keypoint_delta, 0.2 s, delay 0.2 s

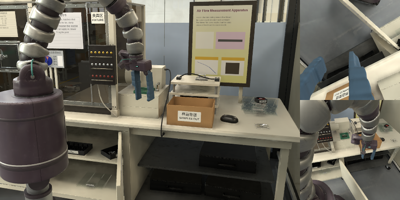R -53 357 1376, 6 99 9, -80 0 61, 57. Camera 894, 0 26 97, 100 1 0

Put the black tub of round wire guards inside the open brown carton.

R445570540505500539489494514
